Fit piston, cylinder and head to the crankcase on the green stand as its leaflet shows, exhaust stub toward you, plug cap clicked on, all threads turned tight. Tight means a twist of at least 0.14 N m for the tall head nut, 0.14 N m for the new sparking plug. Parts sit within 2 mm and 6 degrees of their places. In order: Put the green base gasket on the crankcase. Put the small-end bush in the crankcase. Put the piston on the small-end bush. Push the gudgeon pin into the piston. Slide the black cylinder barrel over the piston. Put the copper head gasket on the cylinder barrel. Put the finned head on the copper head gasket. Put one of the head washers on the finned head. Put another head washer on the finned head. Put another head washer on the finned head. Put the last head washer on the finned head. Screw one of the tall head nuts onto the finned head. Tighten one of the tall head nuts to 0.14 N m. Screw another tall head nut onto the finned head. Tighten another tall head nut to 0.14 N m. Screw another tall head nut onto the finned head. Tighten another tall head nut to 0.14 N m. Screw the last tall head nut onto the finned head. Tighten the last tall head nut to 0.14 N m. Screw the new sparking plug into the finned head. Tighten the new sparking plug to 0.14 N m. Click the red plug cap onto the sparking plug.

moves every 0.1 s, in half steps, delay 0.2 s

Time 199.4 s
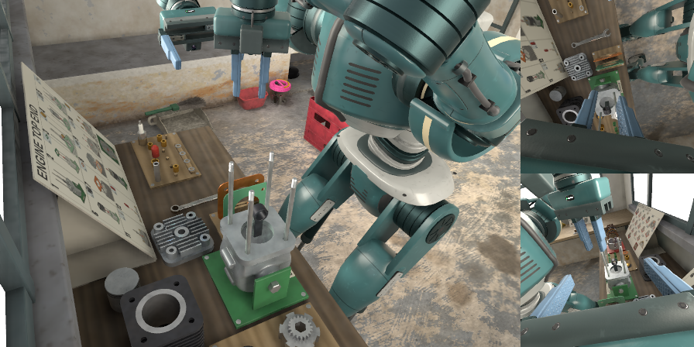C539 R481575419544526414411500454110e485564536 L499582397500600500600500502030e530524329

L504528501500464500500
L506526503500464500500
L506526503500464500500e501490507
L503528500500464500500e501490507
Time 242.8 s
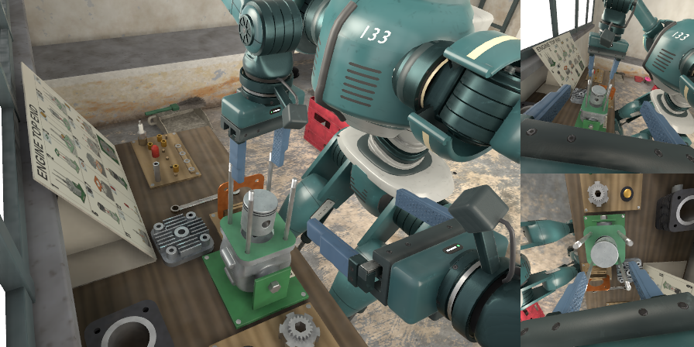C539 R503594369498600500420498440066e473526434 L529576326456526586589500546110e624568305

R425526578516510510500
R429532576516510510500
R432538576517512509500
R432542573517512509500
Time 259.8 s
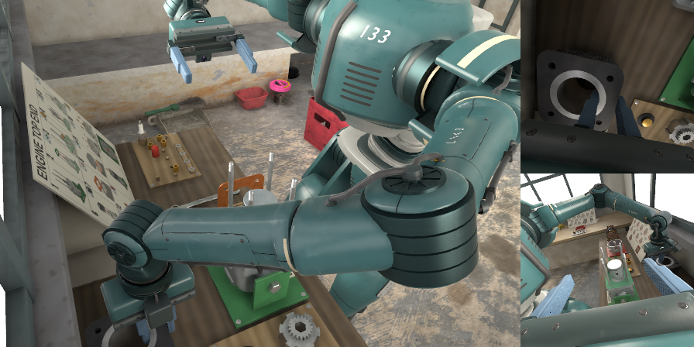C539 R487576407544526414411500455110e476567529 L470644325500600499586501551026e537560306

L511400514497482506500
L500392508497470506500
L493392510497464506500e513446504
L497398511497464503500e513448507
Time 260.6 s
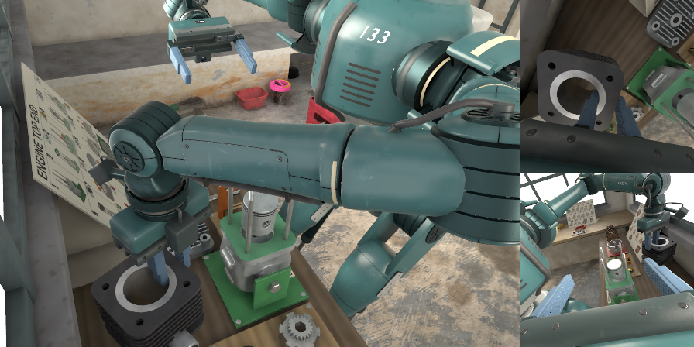C539 R487576407544526414411500454110e476567529 L476612332503600500563498578026e544543305

L511406528497466503500e513450516
L514408531497466503500e513452518
L517414537494466503500e513454518
L520416542494464503500e513454521
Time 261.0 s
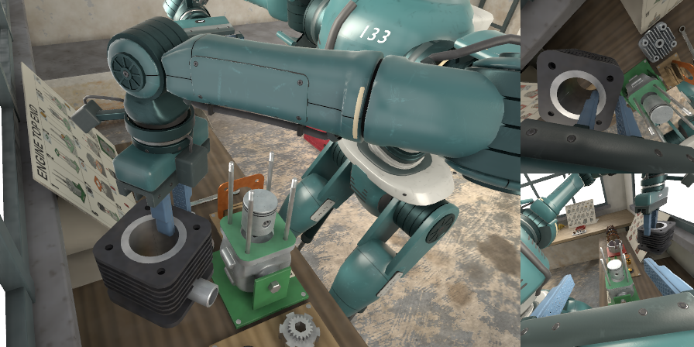C539 R487576407544526414411500454110e476567529 L478593337502600501539498592026e546534308

L525424548496464501500e514454523
L530430552497466500500e515454524
L532440558496466501500e515454524
L537448562496464501500e515456527
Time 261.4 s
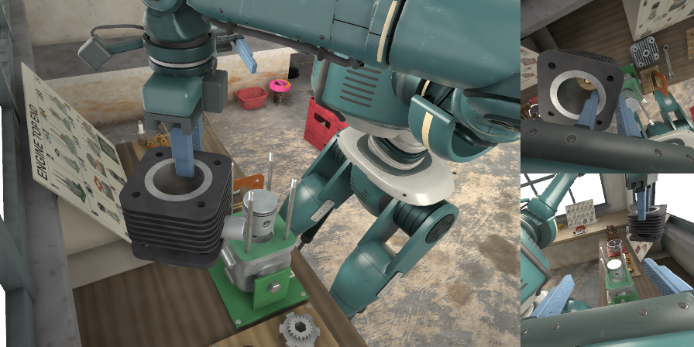C539 R487576407544526414411500454110e476568529 L482577346501600501511499599026e549525312

L541460567497466500500e515460527
L542474568497466500500e513462530
L544490569496464499500e510464530
L541506564496466499500e506470528
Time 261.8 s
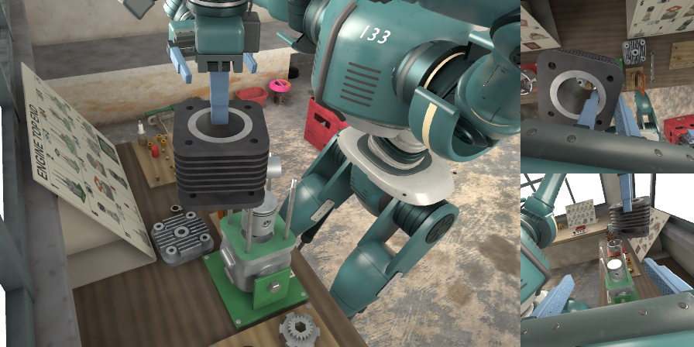C539 R487576407544526414411500454110e476567529 L490567360501600502484498599026e553516316

L531520548496472499500e500478523
L518524527496478499500e496486518
L508514511496488499500e496492513
Le496494510
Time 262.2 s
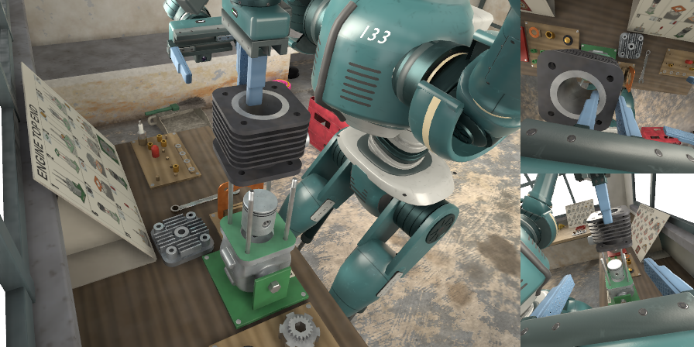C539 R487576407544526414411500454110e476567529 L499570374500600502459498591026e555511321

hold
L500490500494500497500
hold
hold
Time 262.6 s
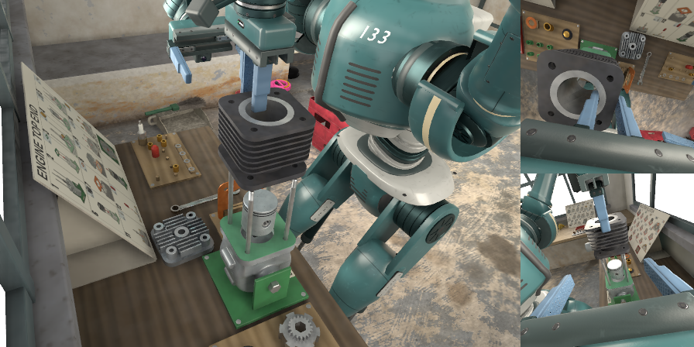C539 R487576407544526414411500454110e476567529 L500573375499600502454498589026e554510322

L501490499
hold
L503490500494500497500
L504490499
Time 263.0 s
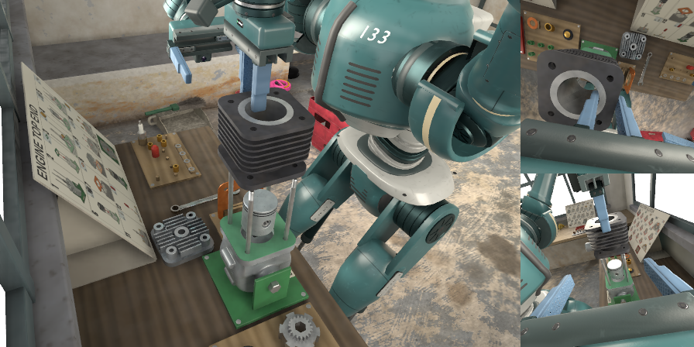C539 R487576407544526414411500455110e476567529 L500573375500600501454499589026e554510322

hold
hold
hold
hold
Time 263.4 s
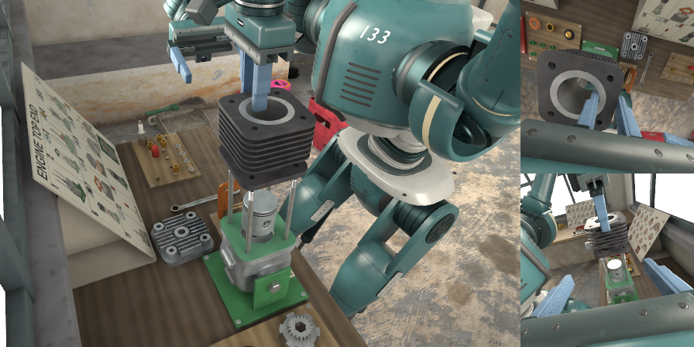C539 R487576407544526414411500455110e476567529 L500573375500600500454500589026e554510322

L503498500
L504506499
L504506499
L501502499494498497500
L503500500
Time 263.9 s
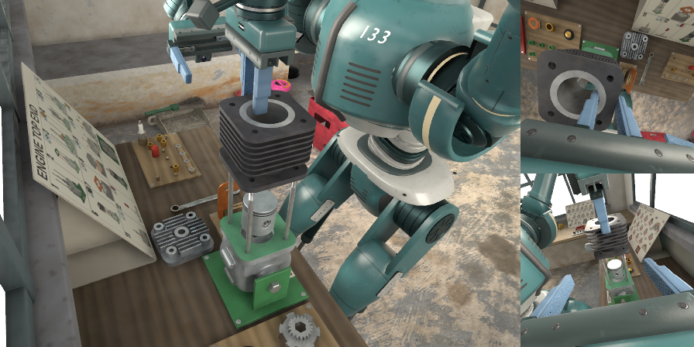C539 R487576407544526414411500455110e476567529 L501574375500600500454500589026e554510322

L503502500
L501504499
L501506499
L501500501
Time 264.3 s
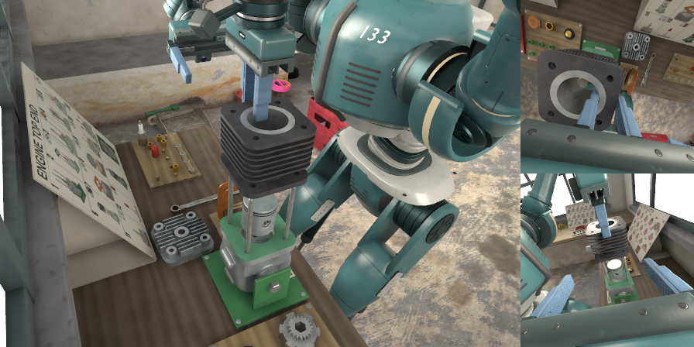C539 R487576407544526414411500455110e476567529 L501577375500600499453501589026e553511322

L501494501
hold
hold
R504516490496500499500 L501500499
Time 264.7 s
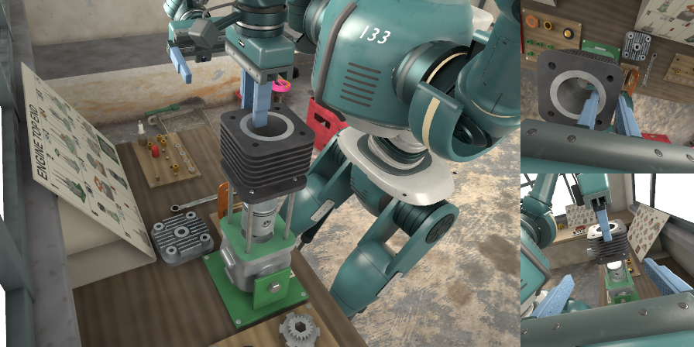C539 R487576407544526414411500455110e476567529 L501579375500600499453501588026e552511322

R511534477490500496460 L501510499
R517552466483498491460 L501514499
R521564456479498490460 L501512501
R521572451477500489460 L501512501
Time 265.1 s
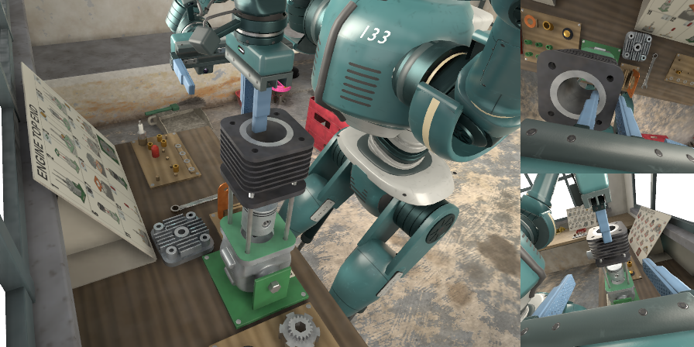C539 R489581404545520413411500454102e475570527 L501582374500600500454501589026e552512321

R523576449477500489460 L503512500
R524578448486500494460 L503512500e497500500
R526578446496502499467 L503510500e496500501
R526576446 L501502499e496498501
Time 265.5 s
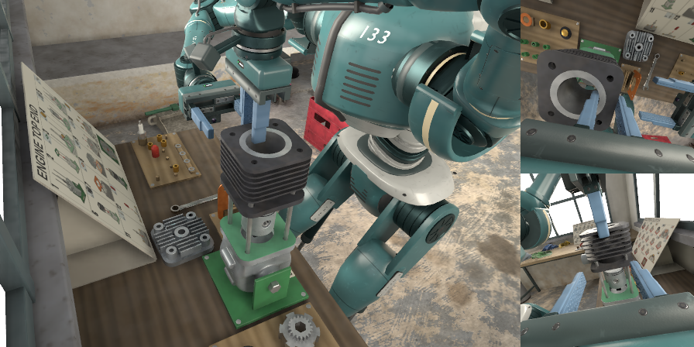C539 R493597392547501412412500453066e470587518 L501587375500600499453501589026e550513321

R524572451 Le500494503
R521558462 Le503494506
R516540473 L501490501e501492504
R509522486 Le503492506
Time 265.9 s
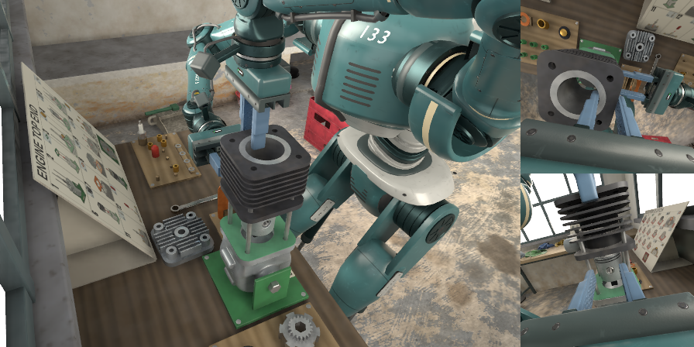C539 R498614380546500411411499454038e469602505 L501589374500600500454501589026e549514321

Le504494504
Le504494504
Le504494504
Le504494504
Le504494504
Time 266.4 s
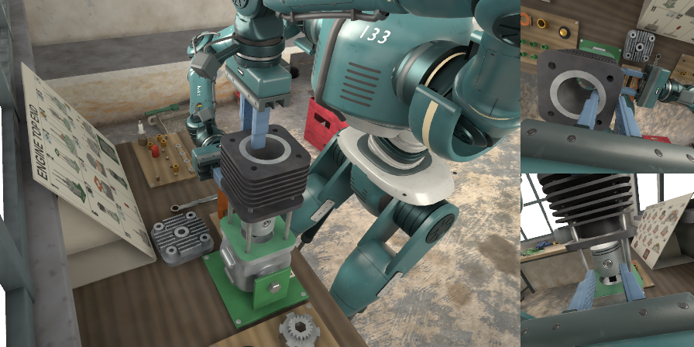C539 R500618378546501411411499454038e470606501 L501589375500600499453501589026e549514321

Le504494504
R499498501 Le504494504
Le504494504
Le504494504
Le504494504
Le504494504
Le504494504
Le504494504
R504500496 Le504494504
R507502484 Le504494504
R510504479 Le504494504
R510502479497500500500 Le504494504
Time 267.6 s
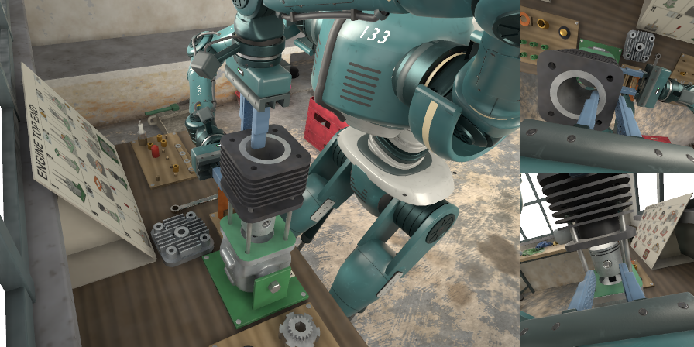C539 R500618377546501411411499454038e470606501 L501589375500600499454501589026e549514321

R511500480 Le504494504
R513500482500500500500 Le504494504
R509500486 Le504494504
Le504494504
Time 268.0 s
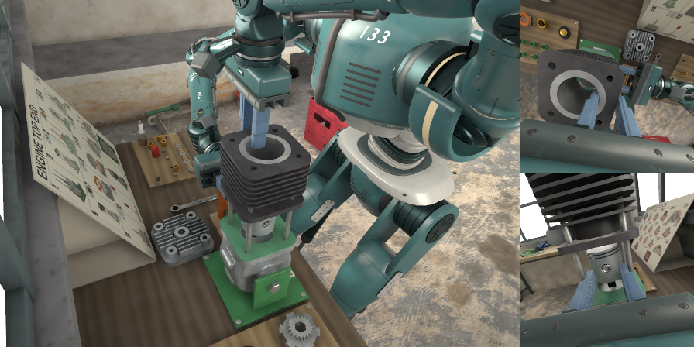C539 R502618372546499411411499454038e470609496 L501589375500600499454501589026e549514321

R500500500500500500489 L501496499e501496501
L501502499e500496503
L501506499e497496503
L501504499e496498501
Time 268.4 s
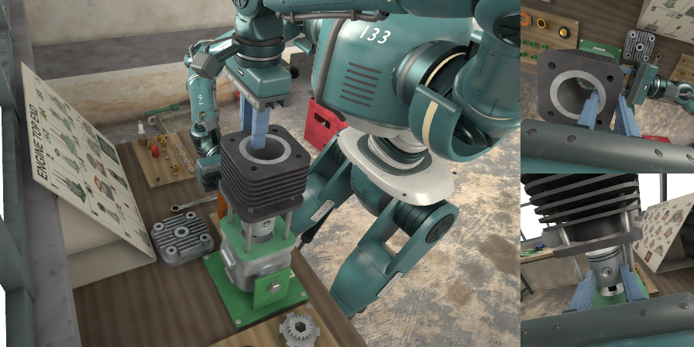C539 R503618370546500411411499454037e469609494 L501589375500600499454501589026e549514321

L501504499e496498501
L501502501e496496504
L501502501e494496506
L503504500e497496503
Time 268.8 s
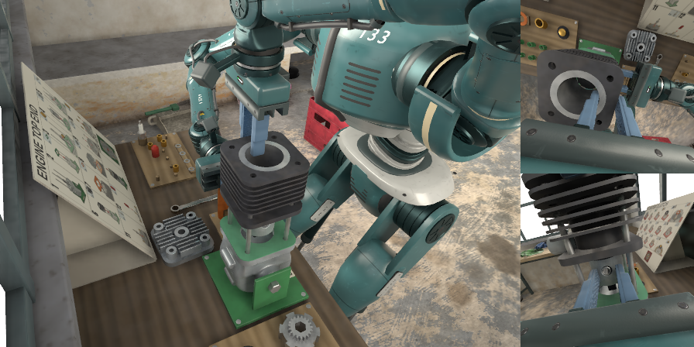C539 R503618371546500411411499454027e469609494 L501592374500600499454501589026e548515320

L503504500e497500500
Le501498501
R503498497 Le503494503
Le504494504
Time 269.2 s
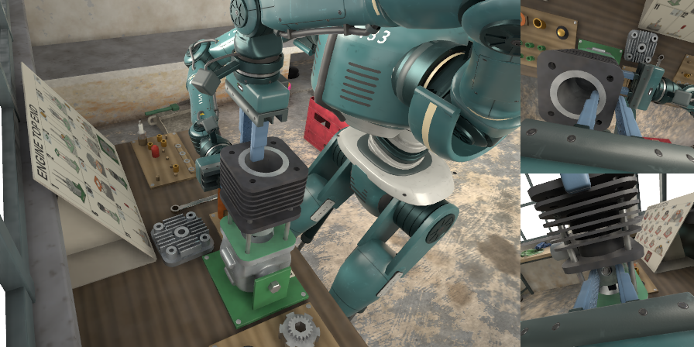C539 R503618371546500411411499454027e469609494 L501595374500600499454501589026e547515321

Le504494504
Le504494504
Le504494504
Le504494504
R503498500500500500507 Le504494504
R496498510 Le504494504
R487498524 L503492500497500497500e503492503
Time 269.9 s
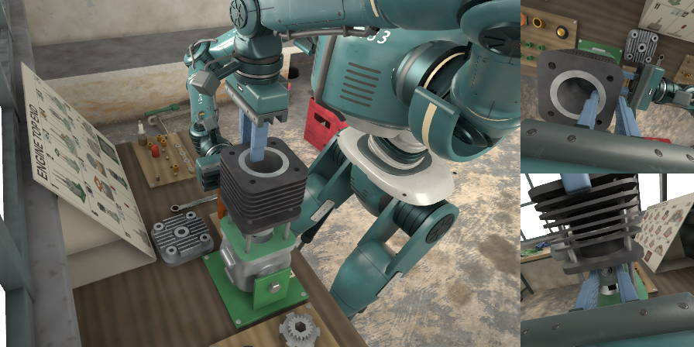C539 R503618371546500411411499454027e469609494 L501595374500600499454501589026e547515321

R480498540 L501492499e503492503
R477494548 L501492499e503494503
R477492545 L500500500e497496503
R483494534 L501510501e490500504
